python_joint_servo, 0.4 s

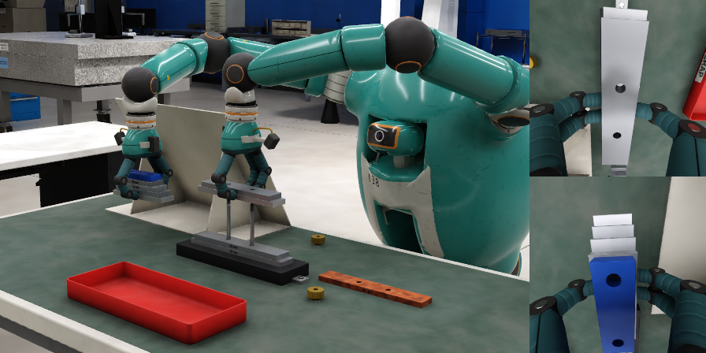R joints 109 62 -95 73 -73 79 20, 589 -285 91, -1 0 -100, -98 -18 1, 29, tips 0 -25 130, 12 22 132, -12 21 131. L joints 127 29 -101 70 -61 76 71, 533 -30 132, 1 -1 -100, 98 18 1, 29, tips 0 24 130, 12 -22 130, -12 -22 130. Torso joints 448. Base. Camera 1454 1155 499, -62 -75 -21, -77 64 1
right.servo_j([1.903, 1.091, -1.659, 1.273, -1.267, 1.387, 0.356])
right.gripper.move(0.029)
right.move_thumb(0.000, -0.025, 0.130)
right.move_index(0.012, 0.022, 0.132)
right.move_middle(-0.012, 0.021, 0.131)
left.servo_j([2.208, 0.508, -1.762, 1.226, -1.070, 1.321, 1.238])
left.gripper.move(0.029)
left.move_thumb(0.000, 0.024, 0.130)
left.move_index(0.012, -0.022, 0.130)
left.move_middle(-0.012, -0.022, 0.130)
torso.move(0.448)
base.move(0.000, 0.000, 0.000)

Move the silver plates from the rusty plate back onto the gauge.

right.servo_j([1.907, 1.095, -1.658, 1.281, -1.267, 1.391, 0.361])
right.gripper.move(0.015)
right.move_thumb(0.000, -0.002, 0.116)
right.move_index(0.012, 0.002, 0.120)
right.move_middle(-0.012, 0.001, 0.120)
left.servo_j([2.196, 0.506, -1.767, 1.236, -1.079, 1.305, 1.245])
left.gripper.move(0.015)
left.move_thumb(0.000, 0.002, 0.115)
left.move_index(0.012, -0.002, 0.120)
left.move_middle(-0.012, -0.003, 0.120)
